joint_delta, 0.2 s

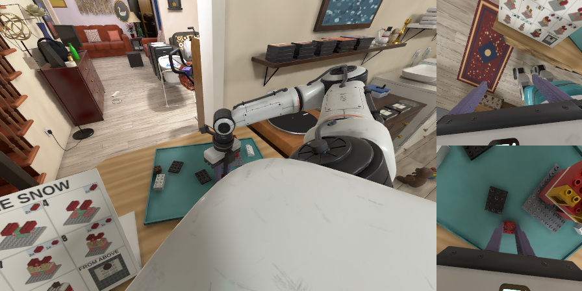R joints 53 96 -74 124 81 -70 49, 298 -429 27, 0 0 -100, -33 -94 0, 30. L joints -2 128 44 119 -37 99 -130, 269 258 382, 0 0 -100, 0 -100 0, 128. Torso joints 374. Base. Head -60 40. Camera 112 -74 532, 38 -66 -65, -87 -50 0

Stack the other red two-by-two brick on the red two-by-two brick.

R508508512502515485486490 B500500500 E500500
